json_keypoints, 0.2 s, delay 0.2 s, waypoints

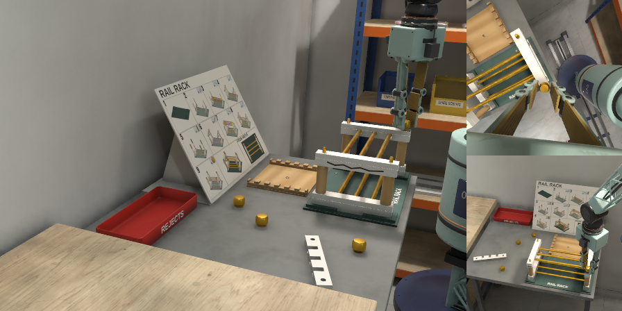R 395 -139 971, 0 0 -100, -97 25 0, 36. Base. Camera 1700 452 1316, -69 -65 -32, -69 72 3
{"arm": {"points": [395.0, -138.7, 1091.4, 422.3, -146.1, 971.4, 367.8, -131.9, 971.3]}, "base": [0.0, 0.0, 0.000]}

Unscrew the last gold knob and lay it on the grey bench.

{"arm": {"points": [395.0, -138.6, 1091.4, 411.8, -161.5, 971.5, 378.1, -116.3, 971.4]}, "base": [0.1, -0.4, 0.000]}
